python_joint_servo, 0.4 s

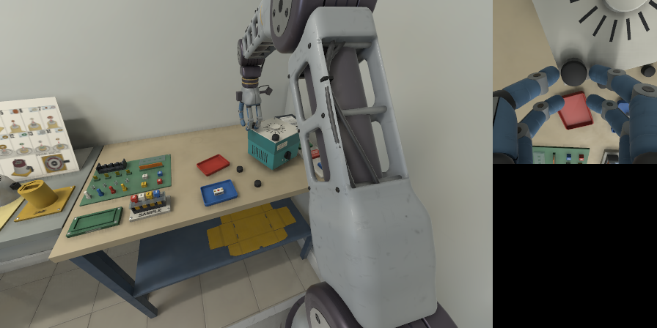R joints 6 36 75 0 69 168, 954 -72 169, 0 0 -100, -100 -9 0, 30, tips 18 -23 147, 18 23 147, -18 20 147, -18 -20 147. Torso joints 319. Base. Head -19 39. Camera 321 162 503, 74 -26 -63, -33 -94 0
arm.servo_j([0.112, 0.636, 1.301, 0.002, 1.207, 2.937])
arm.gripper.move(0.030)
arm.move_thumb(0.018, -0.023, 0.147)
arm.move_index(0.018, 0.023, 0.147)
arm.move_middle(-0.018, 0.020, 0.147)
arm.move_ring(-0.018, -0.020, 0.147)
torso.move(0.319)
base.move(0.000, 0.000, 0.000)
head.move(-0.334, 0.677)

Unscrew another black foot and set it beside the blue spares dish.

arm.servo_j([0.114, 0.628, 1.315, 0.001, 1.202, 2.772])
arm.gripper.move(0.017)
arm.move_thumb(0.018, -0.015, 0.144)
arm.move_index(0.018, 0.013, 0.144)
arm.move_middle(-0.018, 0.009, 0.144)
arm.move_ring(-0.018, -0.009, 0.144)
